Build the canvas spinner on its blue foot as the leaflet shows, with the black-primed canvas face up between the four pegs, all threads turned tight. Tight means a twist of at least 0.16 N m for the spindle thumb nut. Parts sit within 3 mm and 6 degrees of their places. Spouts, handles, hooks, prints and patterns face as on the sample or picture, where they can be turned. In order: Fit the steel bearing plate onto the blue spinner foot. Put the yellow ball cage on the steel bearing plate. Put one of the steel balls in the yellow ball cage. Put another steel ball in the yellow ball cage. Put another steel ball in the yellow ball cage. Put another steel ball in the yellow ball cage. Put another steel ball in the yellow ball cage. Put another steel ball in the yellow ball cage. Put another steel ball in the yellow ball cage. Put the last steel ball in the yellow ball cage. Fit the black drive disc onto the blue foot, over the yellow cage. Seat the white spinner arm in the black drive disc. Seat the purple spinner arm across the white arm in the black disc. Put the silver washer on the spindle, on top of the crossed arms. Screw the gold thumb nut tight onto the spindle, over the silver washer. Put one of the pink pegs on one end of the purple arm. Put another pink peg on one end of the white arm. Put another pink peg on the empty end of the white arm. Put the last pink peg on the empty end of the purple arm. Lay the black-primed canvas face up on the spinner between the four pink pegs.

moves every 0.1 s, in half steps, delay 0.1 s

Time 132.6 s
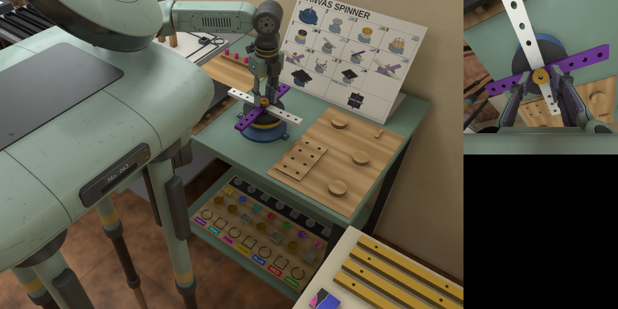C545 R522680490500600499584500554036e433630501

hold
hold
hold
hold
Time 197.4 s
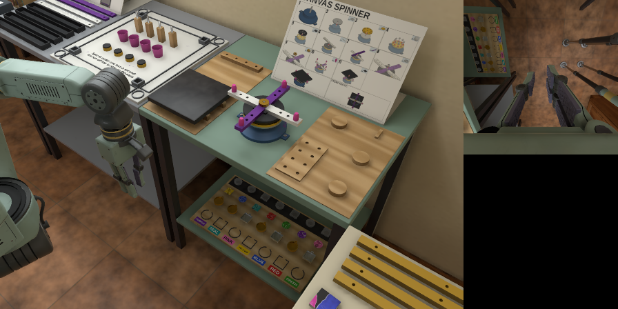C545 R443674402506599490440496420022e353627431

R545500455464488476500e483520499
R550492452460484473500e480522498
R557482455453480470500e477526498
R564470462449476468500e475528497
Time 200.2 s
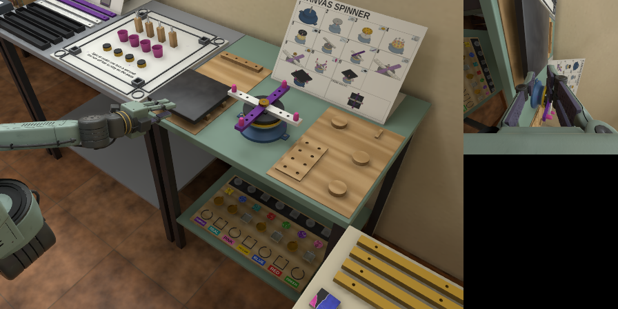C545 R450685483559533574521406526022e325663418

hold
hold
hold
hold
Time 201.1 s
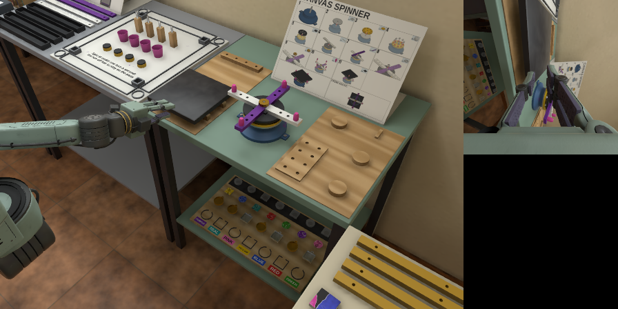C545 R449686483557534574521406527022e326662419

R500500500500500500506
hold
hold
hold
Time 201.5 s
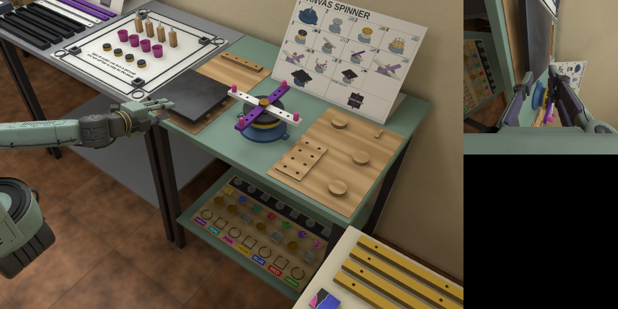C545 R449686483557534574521406527028e326662419

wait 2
R504518507509500492500
R510538512519500486500
R513554518523500481500
R514554519525500480500
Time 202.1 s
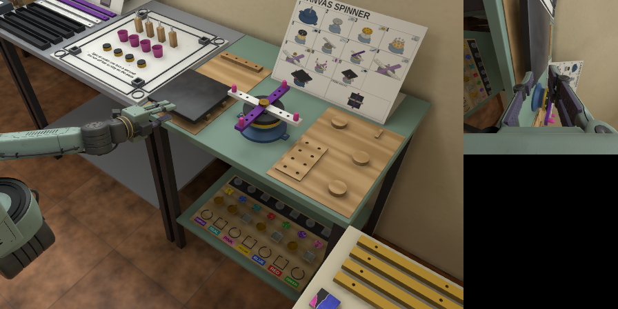C545 R450690485559526576516403521028e326675418

R517544520521500484500
R518526522514500492500
R519512523507500496500
R518506524
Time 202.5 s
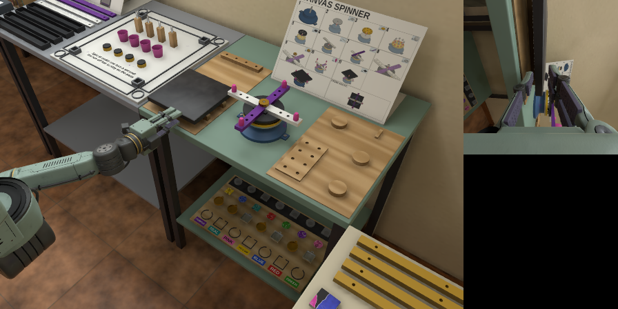C545 R454699489561508579505400506028e331701413

R517502523
R514500519
R509498511
hold
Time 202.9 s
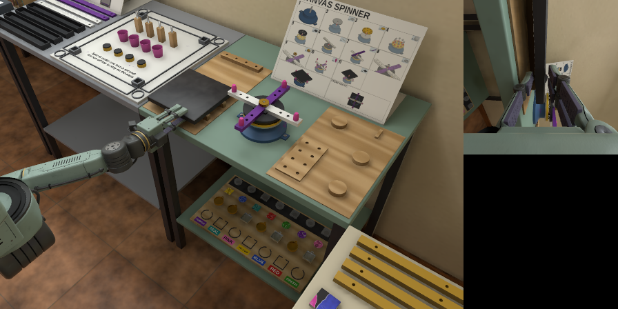C545 R458700494561507579504400506028e335703416

R500500500
hold
hold
hold
R498500501506500494481
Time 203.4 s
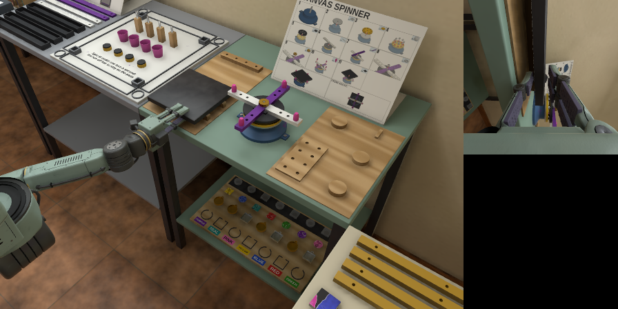C545 R458700494561507579504400506028e335703417

R498500501511500491500
R500500500508500495500
hold
R500498500502500499500
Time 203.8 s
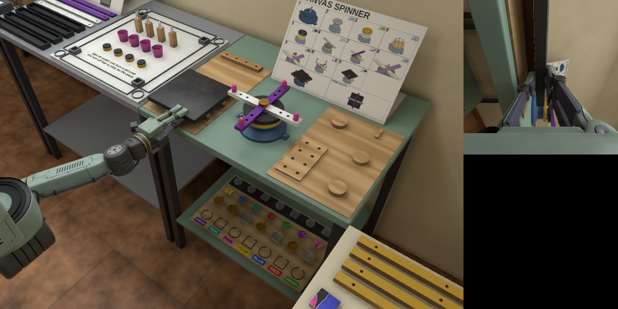C545 R458700494561500579500400500018e337709413

hold
hold
hold
R502474499
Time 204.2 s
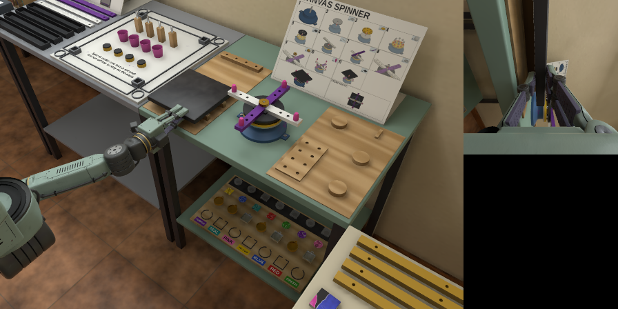C545 R458700495561500579500400500018e337710413

R502446499
R499420498
R502404499e491422539
R521406489
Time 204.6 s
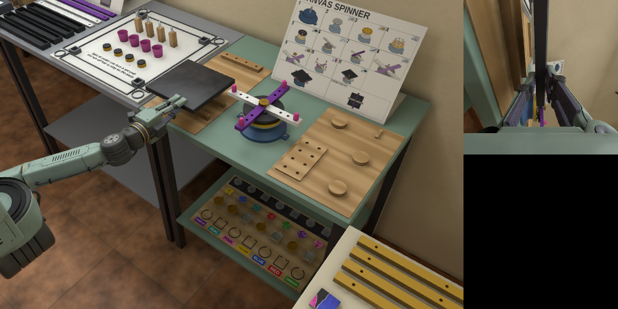C545 R458687494561501579500400501017e336702418

R542428476
R567456463
R586484456
R596496449e589514555
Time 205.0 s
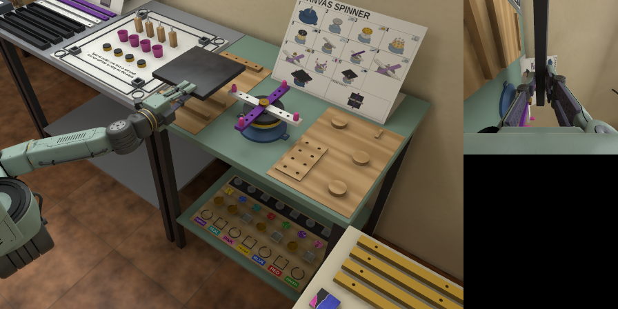C545 R469674488561501579500400501017e341690428

R597500448e594510552
R596500449e599510544
R597500448502502499500e604510538
R596500447e610504533
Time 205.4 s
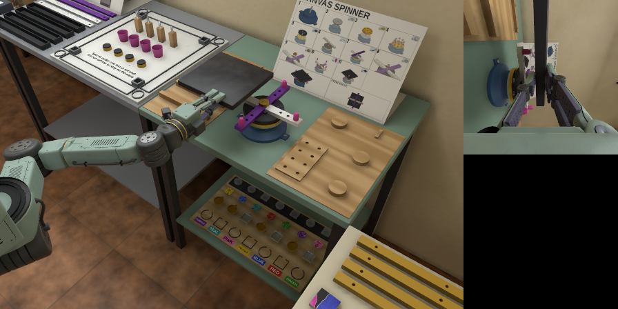C545 R490674477561500579500400500017e362692439

R593500449e608502525
R588500452e602504516
R576502459e588504509
R550512474e556504503
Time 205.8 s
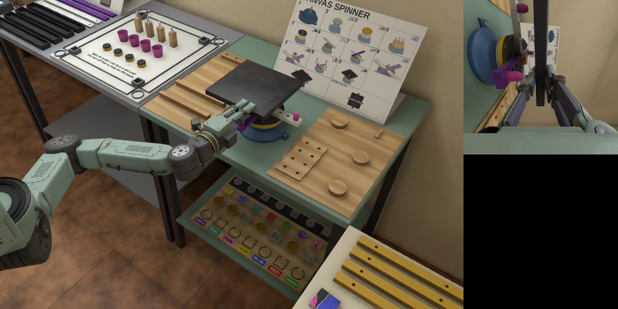C545 R510674466561500579500400500017e386693445

R525518487e525508498
R508514495e508506497
hold
hold
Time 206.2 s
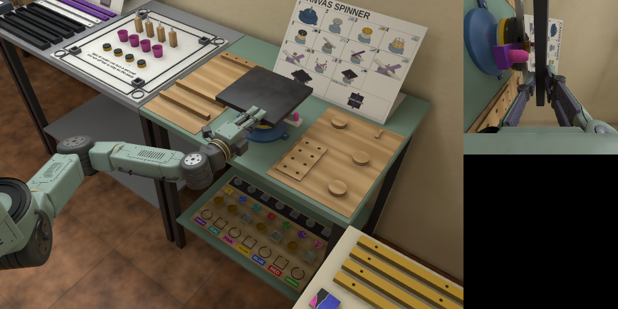C545 R515677463561500579500400500017e394694445

hold
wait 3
R499508498
R499518498
R500522500
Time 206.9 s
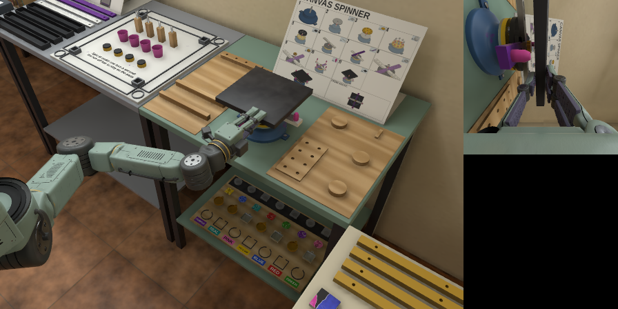C545 R515678463562500579500400500017e394695445

R500522500
R500518500
R498516501
R498512501
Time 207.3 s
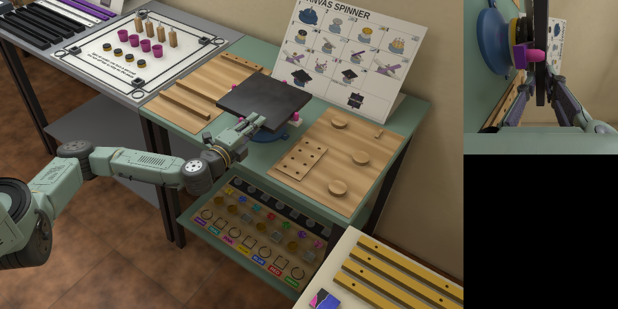C545 R515683463562500579500400500017e393697444

R500510500
hold
hold
hold
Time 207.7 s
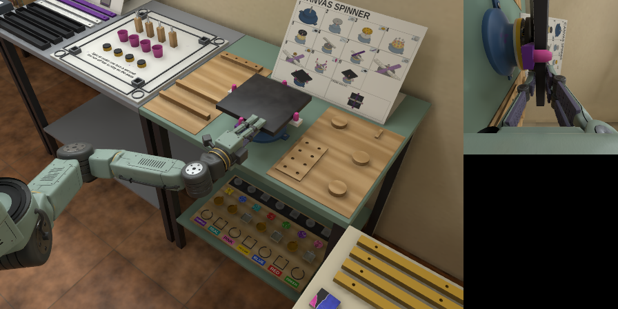C545 R515685463562499579500400500017e392699443

hold
hold
R500500500500500500510
hold
hold
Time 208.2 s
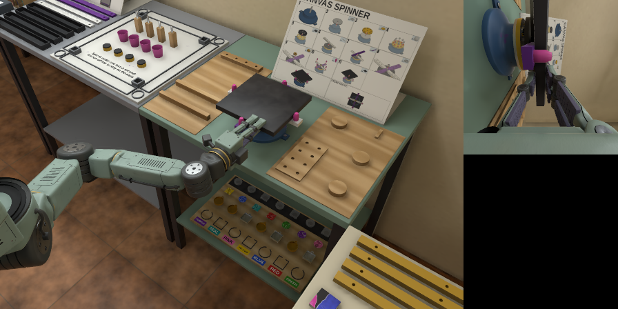C545 R515685463562499579500400500018e392699443

hold
R495502492
R484500479
R475500468
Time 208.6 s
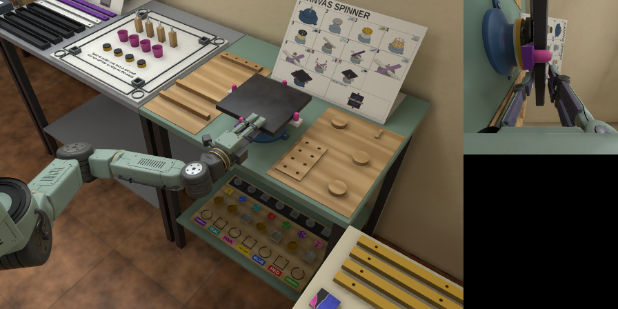C545 R514685463562499579500400500028e392699443

R472500463e487502499
R473492465
R475480468
R479474473
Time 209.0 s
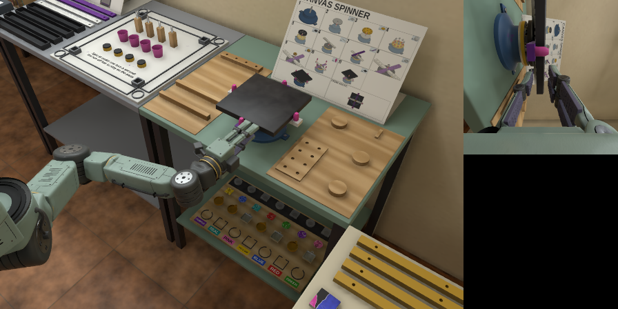C545 R509684455562499579500400500028e389700443

R483472477
R490480488
R497490495
hold
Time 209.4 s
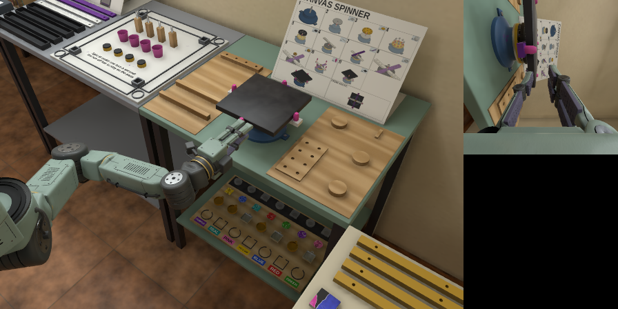C545 R505679450562500579500400500028e389699443

hold
hold
hold
hold
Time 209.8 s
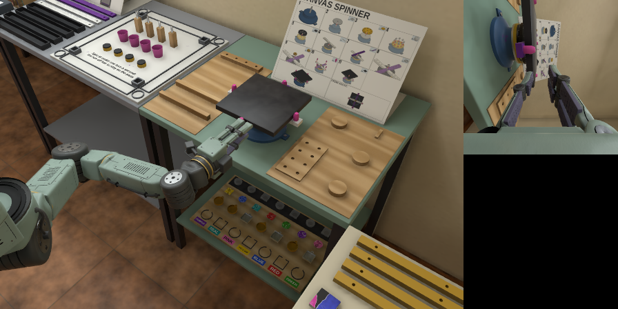C545 R505678450562499579500400500028e389699443

hold
hold
hold
hold
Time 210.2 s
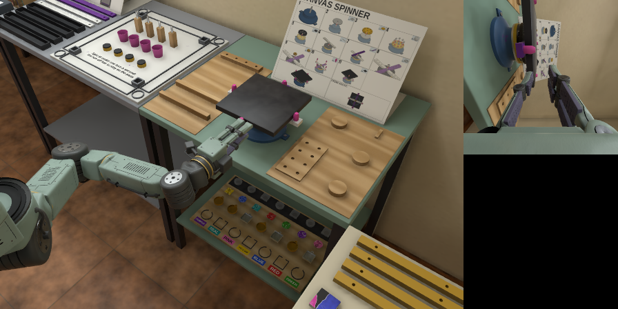C545 R505678451562499579500400500028e389699443

done
